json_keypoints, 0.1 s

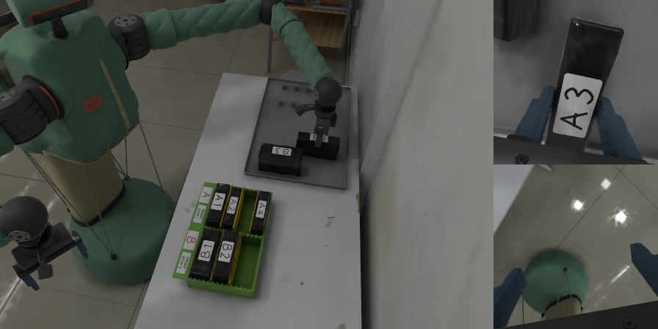R 485 -499 234, 0 0 -100, -32 -95 0, 110. L 790 351 84, 0 0 -100, -31 95 0, 44. Camera 1077 -667 1104, -33 58 -75, 86 50 1
{"right": {"points": [484.9, -499.0, 353.8, 505.4, -437.0, 234.0, 463.6, -560.1, 233.6]}, "left": {"points": [790.7, 351.0, 204.1, 780.4, 381.7, 84.1, 800.5, 320.6, 84.0]}}

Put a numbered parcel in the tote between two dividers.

{"right": {"points": [484.9, -498.6, 354.0, 505.5, -436.7, 234.1, 463.7, -559.8, 233.8]}, "left": {"points": [791.4, 351.2, 219.6, 782.6, 377.2, 99.7, 799.6, 325.5, 99.5]}}
